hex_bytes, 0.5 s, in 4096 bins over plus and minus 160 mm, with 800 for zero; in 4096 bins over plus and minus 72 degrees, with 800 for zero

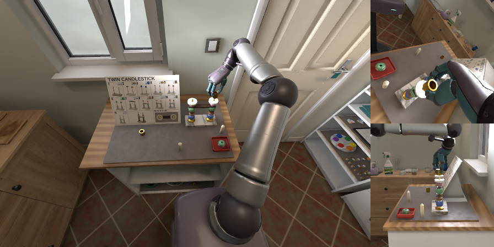R 163 503 602, 0 100 0, -86 0 -51, 22, tips 15 29 124, 24 66 125, 5 66 125, -10 43 56, -22 41 51. Base. Head -4 52. Camera 754, 0 78 62, 100 0 0

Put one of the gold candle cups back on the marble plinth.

7F8813805800800800EB4800800800800800800800800800800800800800800800800800800800800
